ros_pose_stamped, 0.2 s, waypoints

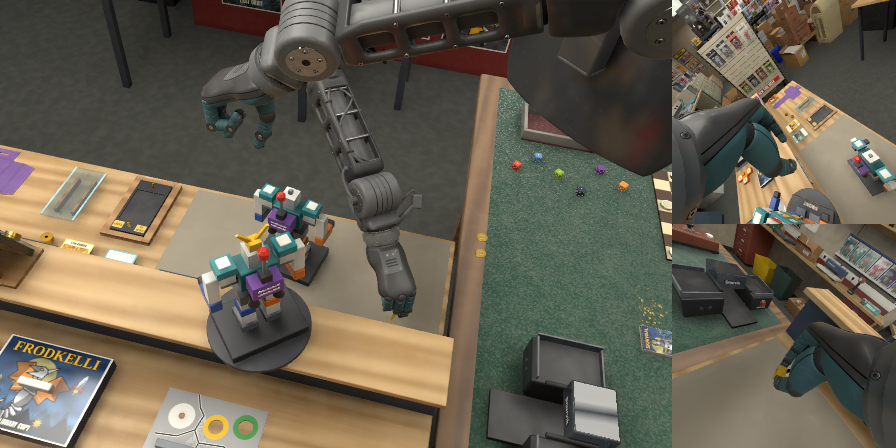R 355 -15 59, -5 7 -100, 32 95 5, 4, tips 15 33 124, 16 60 125, 6 44 63, -10 42 56. L 561 -183 438, -1 -2 -100, -53 85 -1, 19, tips 15 -23 124, 15 -70 125, 6 -44 74, -10 -40 66. Base. Camera 837 396 979, -41 -52 -75, -82 56 6
right_pose: {position: {x: 0.3546, y: -0.0146, z: 0.0591}, orientation: {x: -0.159, y: -0.986, z: -0.031, w: 0.032}}
right_gripper: {position: 0.0040}
right_thumb: {thumb_x: 0.0153, thumb_y: 0.0331, thumb_z: 0.1238}
right_index: {index_x: 0.0162, index_y: 0.0604, index_z: 0.1253}
right_middle: {middle_x: 0.0062, middle_y: 0.0439, middle_z: 0.0632}
right_ring: {ring_x: -0.0099, ring_y: 0.0421, ring_z: 0.0562}
left_pose: {position: {x: 0.5605, y: -0.1834, z: 0.4377}, orientation: {x: 0.275, y: -0.961, z: 0.009, w: 0.007}}
left_gripper: {position: 0.0189}
left_thumb: {thumb_x: 0.0148, thumb_y: -0.0230, thumb_z: 0.1244}
left_index: {index_x: 0.0150, index_y: -0.0700, index_z: 0.1253}
left_middle: {middle_x: 0.0060, middle_y: -0.0439, middle_z: 0.0742}
left_ring: {ring_x: -0.0103, ring_y: -0.0404, ring_z: 0.0665}
base: {forward: 0.0000, left: 0.0000, turn_left: 0.000}

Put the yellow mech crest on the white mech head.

right_pose: {position: {x: 0.3363, y: -0.0573, z: 0.0812}, orientation: {x: -0.112, y: -0.991, z: -0.053, w: -0.059}}
right_gripper: {position: 0.0000}
right_thumb: {thumb_x: 0.0173, thumb_y: 0.0489, thumb_z: 0.1184}
right_index: {index_x: 0.0185, index_y: 0.0435, index_z: 0.1194}
right_middle: {middle_x: 0.0062, middle_y: 0.0449, middle_z: 0.0624}
right_ring: {ring_x: -0.0099, ring_y: 0.0430, ring_z: 0.0553}
left_pose: {position: {x: 0.5601, y: -0.1837, z: 0.4375}, orientation: {x: 0.275, y: -0.961, z: 0.008, w: 0.007}}
left_gripper: {position: 0.0188}
left_thumb: {thumb_x: 0.0144, thumb_y: -0.0236, thumb_z: 0.1248}
left_index: {index_x: 0.0147, index_y: -0.0700, index_z: 0.1253}
left_middle: {middle_x: 0.0059, middle_y: -0.0440, middle_z: 0.0744}
left_ring: {ring_x: -0.0103, ring_y: -0.0404, ring_z: 0.0666}
base: {forward: 0.0001, left: -0.0001, turn_left: 0.000}
